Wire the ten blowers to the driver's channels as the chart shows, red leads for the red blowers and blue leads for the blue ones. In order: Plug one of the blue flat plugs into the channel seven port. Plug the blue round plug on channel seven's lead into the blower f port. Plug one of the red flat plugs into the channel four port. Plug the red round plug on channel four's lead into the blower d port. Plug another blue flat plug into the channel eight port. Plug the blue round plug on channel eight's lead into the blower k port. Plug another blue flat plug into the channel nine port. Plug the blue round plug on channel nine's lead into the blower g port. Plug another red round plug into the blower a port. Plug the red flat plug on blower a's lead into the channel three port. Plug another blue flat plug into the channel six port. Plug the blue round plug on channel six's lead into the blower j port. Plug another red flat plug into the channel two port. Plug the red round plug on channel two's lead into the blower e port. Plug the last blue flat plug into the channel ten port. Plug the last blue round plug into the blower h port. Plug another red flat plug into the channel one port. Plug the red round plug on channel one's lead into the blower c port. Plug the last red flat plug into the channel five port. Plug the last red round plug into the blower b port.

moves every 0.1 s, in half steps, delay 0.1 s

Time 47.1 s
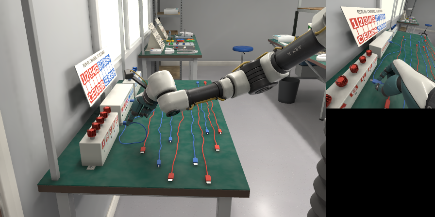C521 R471599485447585500501500600001t516536625i516558625m506545563r490543556l478542551e577558471

R502496510501512498500
hold
R503496500
hold
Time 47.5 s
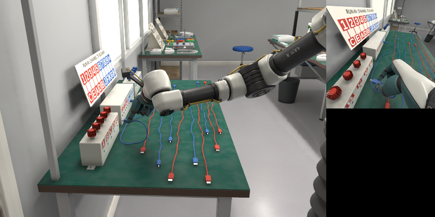C521 R472599488448585506511500599001t516536625i516558625m506545563r490543556l478542551e575559468

hold
B499499500
B498497500
R501496498 B497494500
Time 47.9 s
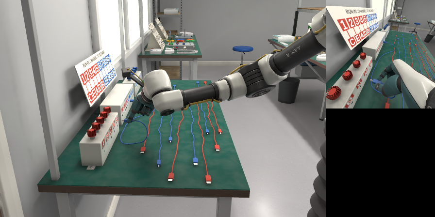C521 R472599488448585506511500599001t516536625i516558625m506545563r490543556l478542551e575559468

B495491500
B493488500
B492486500
B491484500
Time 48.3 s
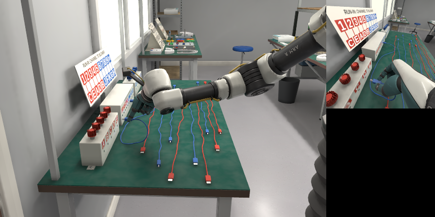C521 R472599492448586506511500599001t516536625i516558625m506545563r490543556l478542551e575559472

B490482500
B488479500
B487477500
B486476500
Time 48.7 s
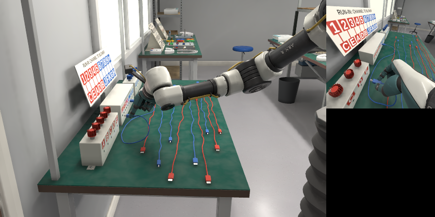C521 R473598501448585506511500599001t516536625i516558625m506545563r490543556l478542551e576559481

B485473500
B483471500
B483470500
B482468500
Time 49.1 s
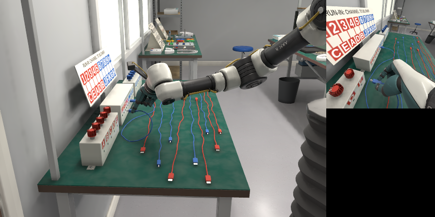C521 R474599514448585506511500599001t516536625i516558625m506545563r490543556l478542551e577559494

B481467500
B479465500
B479464500
B479463500
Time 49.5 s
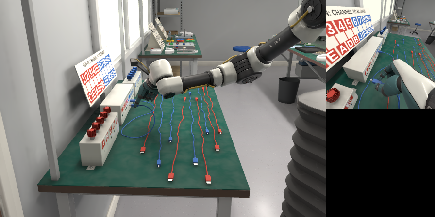C521 R475599530448586506511500599001t516536625i516558625m506545563r490543556l478542551e578559511

B479462500
B478462500
B478461500
B477460501
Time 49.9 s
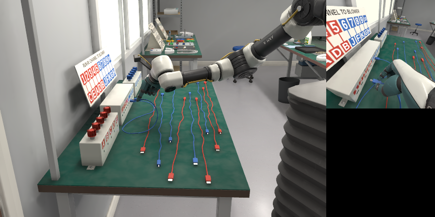C521 R476599549448586506511500599001t516536625i516558625m506545563r490543556l478542551e579559529

B478461500
B477460500
B477460500
B478461500
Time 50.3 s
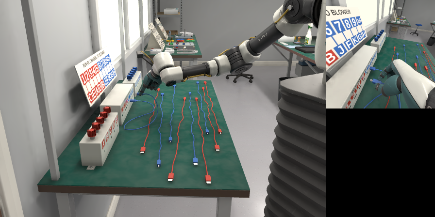C521 R477598569448585506511500599001t516536625i516558625m506545563r490543556l478542551e580559549

B478461500
B478462500
B478462500
B479464500
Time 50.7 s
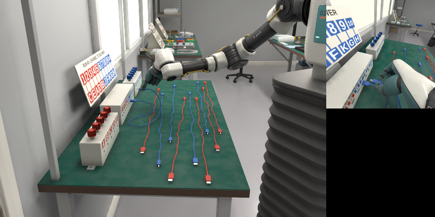C521 R479598588448585506511500599001t516536625i516558625m506545563r490543556l478542551e582559569

B480465500
B481466501
B482467501
B482468500
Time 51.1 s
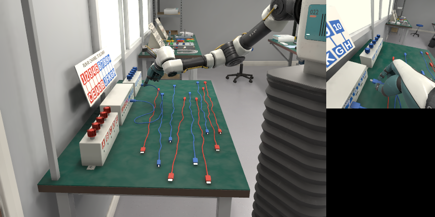C521 R480598606448585506511500599001t516536625i516558625m506545563r490543556l478542551e583559586

B483471500
B484472500
B485474500
B486476500
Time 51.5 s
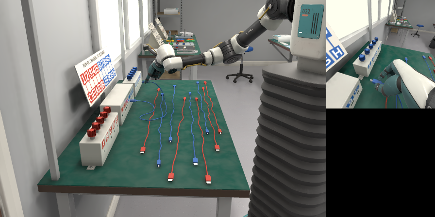C521 R481599620448585506511500599001t516536625i516558625m506545563r490543556l478542551e584559601

B487478500
B489480500
B490483500
B491485500
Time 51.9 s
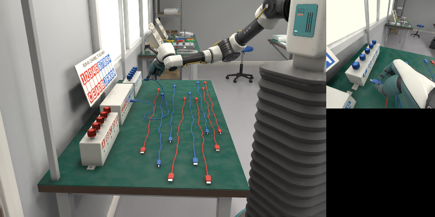C521 R481598632448585506511500599001t516536625i516558625m506545563r490543556l478542551e584559612

B493487500
B494490500
B495492500
B497495500
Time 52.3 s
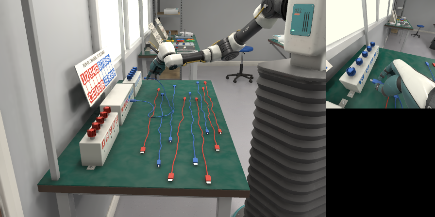C521 R482599638448585506511500599001t516536625i516558625m506545563r490543556l478542551e585559619

B499497500
hold
hold
hold
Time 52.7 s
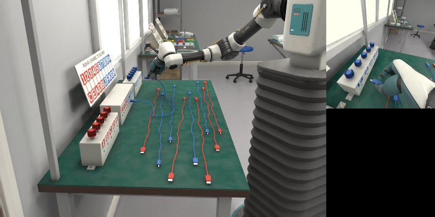C521 R482598640448585506511500599001t516536625i516558625m506545563r490543556l478542551e585559620

hold
R501498498
R498510499
R496526499500500497500
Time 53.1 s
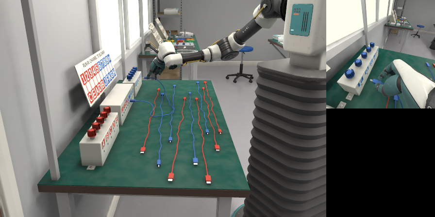C521 R482599640448585506511500599001t516536625i516558625m506545563r490543556l478542551e585559620

R487542500
R479548500
R476546501t502512496i502489496
R477536499t502515495i502486495
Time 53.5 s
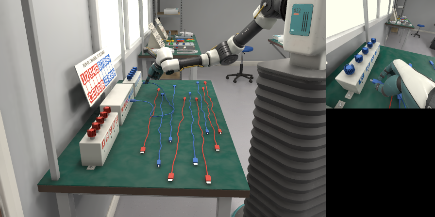C521 R479607640450586505511500599001t516536625i516558625m506545563r490543556l478542551e582564612

R483526499t502517494i503484494
R490516499t501514495i502486495
R496506499t501511497i502490497
R501498498500500500500
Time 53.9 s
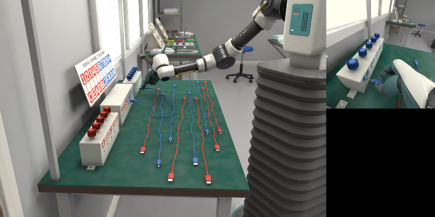C521 R475614640450586505511500599000t516536624i516558625m506545563r490543556l478542551e577566605

hold
R503494500
hold
hold
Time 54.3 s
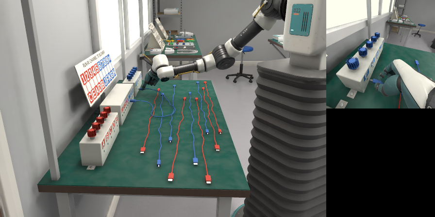C521 R474614640450586505511500599001t516536625i516558626m506545563r490543556l478542551e577566604

R500496497500502503500
R498496496502502507500
R497496497
R496496499
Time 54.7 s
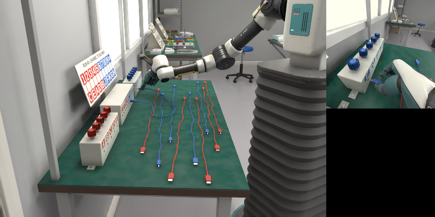C521 R474614640447585506512500599001t516536625i516558626m506545563r490543556l478542551e577567604

R493496499
R491496498
R491494498500504500500
R491494498500506500500
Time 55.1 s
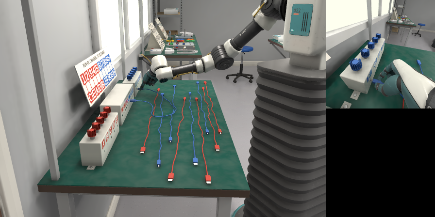C521 R472614640448585507512500599001t516536625i516558626m506545563r490543556l478542551e575566602

Rt502511496i502487495
R497496497t503513495i502485494
Rt503516494i502483493
Rt504519493i503482492
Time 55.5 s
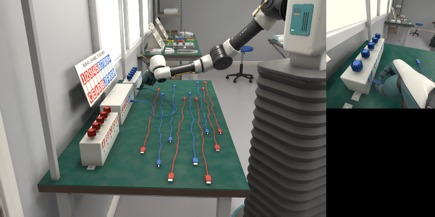C521 R471614640448585508514500599000t515536624i516557625m506545563r490543556l478542551e573566600

Rt504524491i504477490
R495496496500502500500t505529488i506473487
R493498496500504500500t505529487i505472486
R488498495502508501500
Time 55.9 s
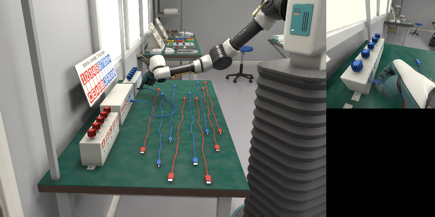C521 R471614640448585508516500599000t515537624i516558625m506545563r490543556l478542551e572566600

R487496494500508503500
R485496493499508502500
R484496494499508502500
R485496496502502501500
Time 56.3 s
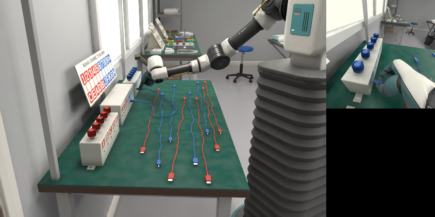C521 R470614640449585512522500598000t513538624i516558625m506545563r490543556l478542551e568565596

R487496497502496501500t509527488
hold
R493496496499498502500
hold
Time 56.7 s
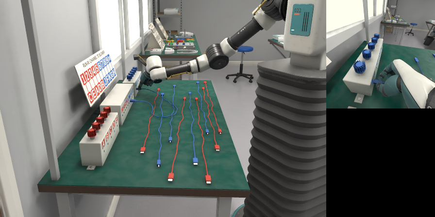C521 R469614640449585512521499598000t513538624i516558625m506545563r490543556l478542551e567564594

hold
R500496497500500500500t509522491i505477490
R504496498t507515495i503484494
R504496498t502505498i501494498
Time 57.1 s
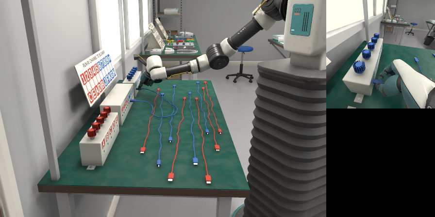C521 R469614640449585512521499598000t515537624i516558625m506545563r490543556l478542551e567564595

R503496497500500500500t499499500i500501500
Rt499497500i500503500
Rt499496500i499504500
hold
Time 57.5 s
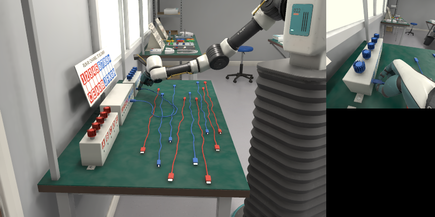C521 R469614640449585512521499598003t514535624i516561626m506545563r490543556l478542551e568564595

hold
R503494500t501498500m500500502r500499502l500499501
Rm500499507r500498506l501498505
Rm500499505r500498504l500499504
Rm500499507r500497504l501498504
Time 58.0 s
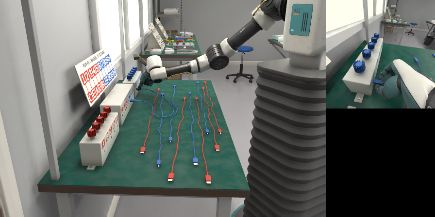C521 R469614640449585512521499598008t514531624i515563626m506545565r490542558l478541552e568564595

Rm500500505r500498504l500499504
Rm500500505l501499504
R503494500
R506484499m500500502r500500502
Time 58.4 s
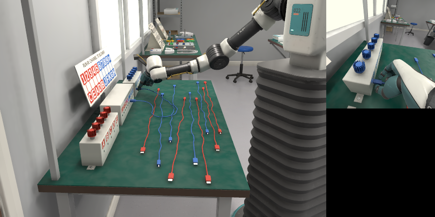C521 R469614640449585512521499598007t514531624i515563626m506544572r490539563l479539558e568564595

R511472496l500500501
R517458488500496500500r500501501
R521448478500488500500t501497500i500502500r500501501
R523454460500476500500
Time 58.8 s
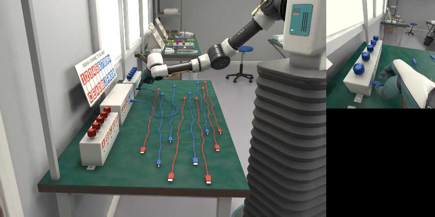C521 R471610639449585511520499598007t514531624i515563626m506544574r490540565l479539560e571565599

R523466444500466500500i500502500
R521478434500462500500
R517484433500460500500
R514490433500460500500
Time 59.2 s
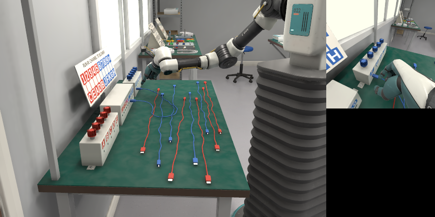C521 R475602628448585500499499600011t515528624i515565626m506544574r490540566l479539560e582566609

R513494435498460499500
R514496433498460499500
R514494433499460502500
R513494435499460502500
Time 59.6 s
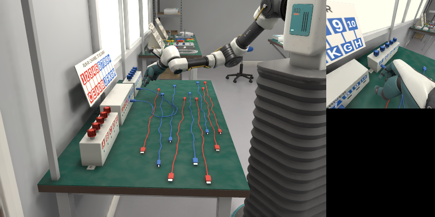C521 R478601613450586485470499595011t515528624i515565626m506544574r490540566l479539560e589566615

R511496434498460499500
R511496434498460499500
R512496432500460500500
R511496434500462500500
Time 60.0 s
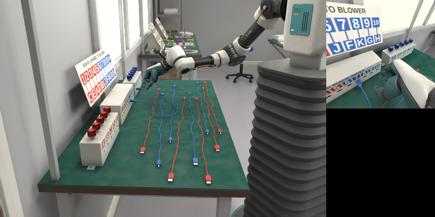C521 R481601599457585471443500582011t515528624i515565626m506544574r490540566l479539560e593566618

R511496434500462500500
R511496434498460499500
R511496431497460500500
R510494432499460502500
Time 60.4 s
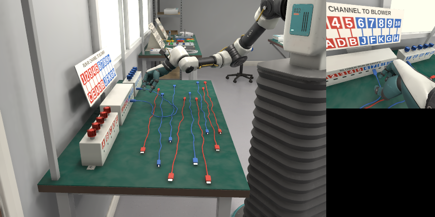C521 R483601584467585460422500563011t515528624i515565626m506544574r490540566l479539560e595567617

R510494432500460500500
R510496432500460500500
R510496432500462500500
R511496434498464499500
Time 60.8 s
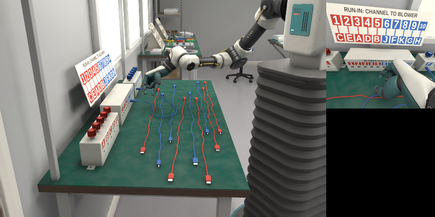C521 R486600570480585451407500537011t515528624i515565626m506544574r490540566l479539560e594569614

R509494440498466499500
R508496450500470500500
R506496461500478500500
R505496478500488500500
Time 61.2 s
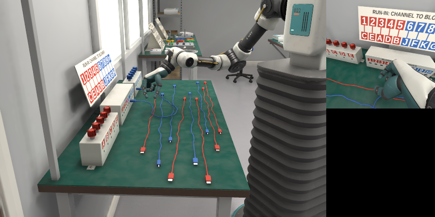C521 R488600557493585448401500513011t515528624i515565626m506544574r490540566l479539560e591572608

hold
hold
hold
hold
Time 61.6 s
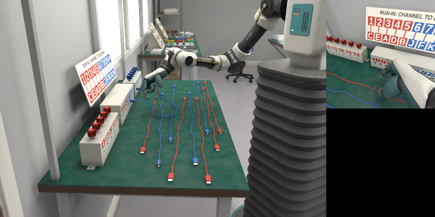C521 R488600555496585447400500508011t515528624i515565626m506544574r490540566l479539560e590573607

R501498498
hold
hold
R500498500
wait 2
B502503500
B506510500
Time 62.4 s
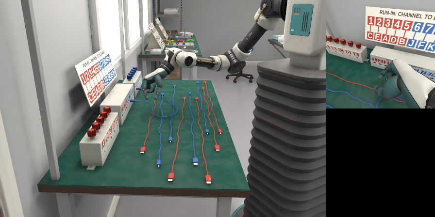C521 R488600555496585447400500508011t515528624i515565626m506544574r490540566l479539560e590573607

B513521500
B520533500
B526542500
B530549500
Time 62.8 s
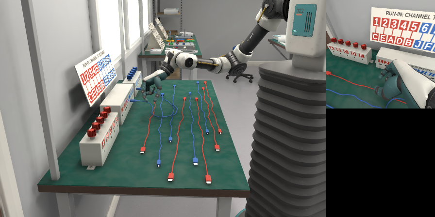C521 R488600543496585447400500508011t515528624i515565626m506544574r490540566l479539560e589573597

B533553500
B533555500
B532552500
B530549500
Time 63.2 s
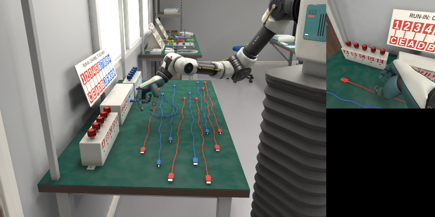C521 R485600516496585448400500508011t515528624i515565626m506544574r490540566l479539560e587573572

B526542500
B520533500
B513522501
B506511500
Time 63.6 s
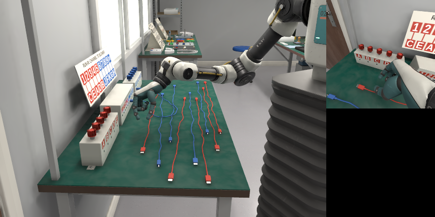C521 R482600496496585448400500508011t515528624i515565626m506544574r490540566l479539560e585572551

hold
hold
hold
hold
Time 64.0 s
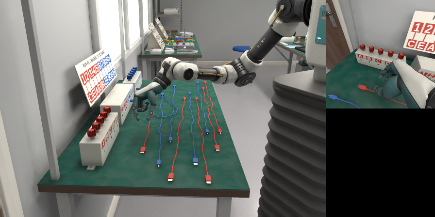C521 R483600496496585447400500508011t515528624i515565626m506544574r490540566l479539560e585572548

hold
hold
hold
hold
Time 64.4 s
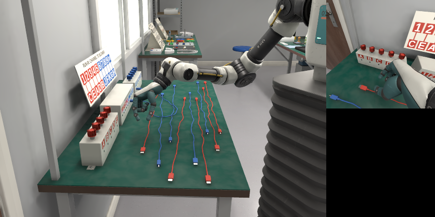C521 R483600494496585447400500508011t515528624i515565626m506544574r490540566l479539560e585573547

R502506488
R502518476
R501528464
R501534459500498500500
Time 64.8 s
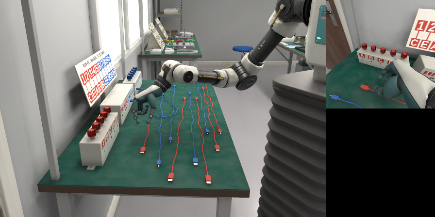C521 R483603492496585447400500508011t515528624i515565626m506544574r490540566l479539560e585575543

R500542456
R499548457
R501550464
R501546474
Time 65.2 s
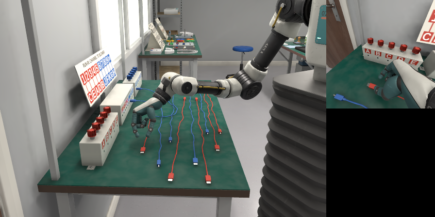C521 R482613483497585447400501507011t515528624i515565626m506544574r490540566l479539560e586581531

R502542486
R502532494
R501520498
R501512498
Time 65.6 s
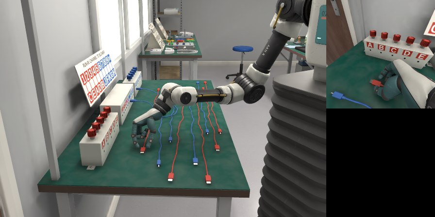C521 R482622480497585447400501507011t515528624i515565626m506544574r490540566l479539560e587583524

R501504498
hold
hold
R503500500500500500500
R503498500t499505500i500495500
